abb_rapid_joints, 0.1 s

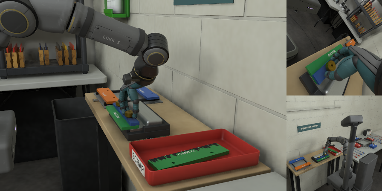R joints 43 49 38 73 6 81 -117, 494 -67 62, 2 0 -100, -22 97 0, 33, tips 13 16 104, 20 62 106, 6 62 105. Torso joints 527. Base. Camera 245 -834 342, 34 90 -27, 94 -35 0
MoveAbsJ [43.3,48.8,38.2,73.3,5.7,81.0,-116.9], vmax, fine, tool0;
g_MoveTo 33.5;
Set_thumb [12.5,16.2,104.3];
Set_index [20.5,62.2,105.7];
Set_middle [5.5,62.4,105.4];
Set_torso [527.1];
Set_base [0.0,0.0,0.0];

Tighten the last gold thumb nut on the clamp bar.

MoveAbsJ [31.3,59.5,38.7,53.9,-10.9,104.6,-141.4], vmax, fine, tool0;
Set_thumb [12.5,16.4,104.3];
Set_index [20.4,62.2,105.7];
Set_middle [5.5,62.5,105.4];
Set_base [-0.1,0.1,0.0];
